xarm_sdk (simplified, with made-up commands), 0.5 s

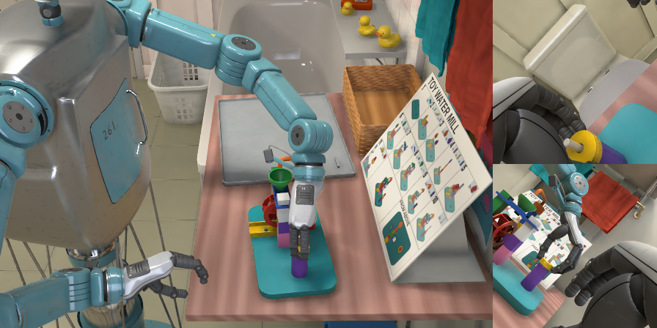R 310 -205 98, 60 30 -74, 66 34 67, 36, tips 15 21 125, 21 72 125, 5 73 126. L 504 -73 102, 0 0 -100, -7 100 0, 35, tips 17 -21 125, 22 -71 125, 4 -71 126. Base. Camera 578 -925 930, -16 79 -59, 98 18 -4
right.set_servo_cartesian([310.2, -205.1, 98.1, 138.0, 0.1, 116.7])
right.set_gripper_position(321)
right.move_thumb(15.5, 21.0, 124.8)
right.move_index(21.2, 72.0, 125.1)
right.move_middle(4.6, 72.6, 125.6)
left.set_servo_cartesian([504.0, -73.4, 101.6, 179.8, 0.0, -176.2])
left.set_gripper_position(310)
left.move_thumb(16.6, -21.0, 124.6)
left.move_index(21.9, -71.0, 125.3)
left.move_middle(4.0, -71.1, 125.5)
base.move(0.0, 0.0, 0.0)

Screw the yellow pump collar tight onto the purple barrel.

right.set_servo_cartesian([310.3, -205.0, 98.5, 138.0, 0.1, 116.7])
right.move_thumb(15.3, 21.0, 124.8)
right.move_index(21.1, 72.8, 125.1)
right.move_middle(4.4, 72.5, 125.1)
left.set_servo_cartesian([503.5, -73.9, 101.7, 179.7, 0.1, -152.4])
left.set_gripper_position(396)
left.move_thumb(15.6, -17.0, 124.6)
left.move_index(20.9, -76.0, 125.3)
left.move_middle(4.0, -77.1, 125.5)
base.move(0.1, 0.0, 0.0)
